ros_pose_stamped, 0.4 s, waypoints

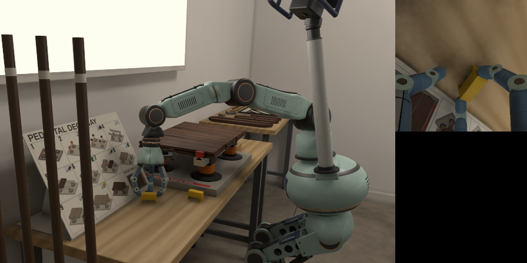R 425 554 31, -7 17 -98, -38 91 18, 55, tips 0 -34 147, 32 17 147, -32 18 147. Base. Camera -100 1584 499, 33 -92 -22, -94 -34 5
pose: {position: {x: 0.4254, y: 0.5542, z: 0.0308}, orientation: {x: 0.196, y: -0.976, z: -0.089, w: 0.017}}
gripper: {position: 0.0546}
thumb: {thumb_x: 0.0000, thumb_y: -0.0337, thumb_z: 0.1467}
index: {index_x: 0.0316, index_y: 0.0174, index_z: 0.1468}
middle: {middle_x: -0.0315, middle_y: 0.0176, middle_z: 0.1470}
base: {forward: 0.0000, left: 0.0000, turn_left: 0.000}

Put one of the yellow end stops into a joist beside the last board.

pose: {position: {x: 0.4255, y: 0.5542, z: 0.0307}, orientation: {x: 0.196, y: -0.976, z: -0.089, w: 0.018}}
gripper: {position: 0.0299}
thumb: {thumb_x: 0.0000, thumb_y: -0.0245, thumb_z: 0.1436}
index: {index_x: 0.0163, index_y: 0.0089, index_z: 0.1416}
middle: {middle_x: -0.0165, middle_y: 0.0095, middle_z: 0.1417}
base: {forward: -0.0003, left: -0.0003, turn_left: 0.000}
